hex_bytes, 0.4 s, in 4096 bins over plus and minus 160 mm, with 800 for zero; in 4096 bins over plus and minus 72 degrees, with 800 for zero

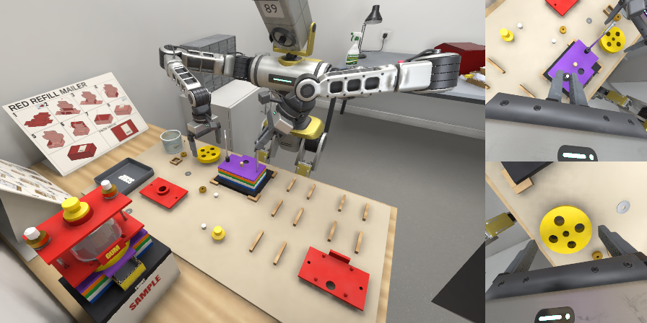R -157 513 746, 0 100 0, -69 0 -73, 110. L 38 389 576, -57 82 1, 2 0 100, 13. Base. Camera 1398, -2 62 78, 100 3 0

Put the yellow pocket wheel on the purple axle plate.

8017FC92F7F27F17FF0006A57FF9EC800800800EE0800800800
